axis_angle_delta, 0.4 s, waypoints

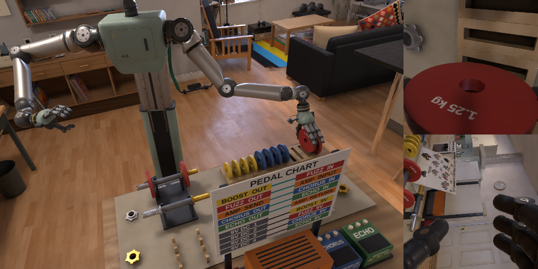R 442 -271 371, 18 98 3, -1 -3 100, 45, tips 0 -32 145, 23 31 146, 0 31 146, -23 31 147. L 346 827 110, 37 13 -92, -87 -30 -39, 115, tips 0 68 145, 23 -87 141, 0 -64 147, -23 -89 140. Base. Camera 1453 372 980, -81 -5 -59, -1 100 -8

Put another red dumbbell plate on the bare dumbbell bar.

right position: -0.2 -0.2 -0.1; rotation: 0.98 -0.04 -0.17 0.1; gripper: 4.6; thumb: 0.0 0.0 0.0; index: 0.0 0.0 0.0; middle: 0.0 0.0 0.0
left position: 0.9 -3.5 8.6; rotation: 0.84 -0.53 -0.13 0.2; gripper: 10.0; thumb: 0.0 -3.1 0.3; index: 0.0 0.8 0.4; middle: 0.0 4.5 -0.1; ring: 0.0 0.7 0.4
base: 0.0 0.0 0.0
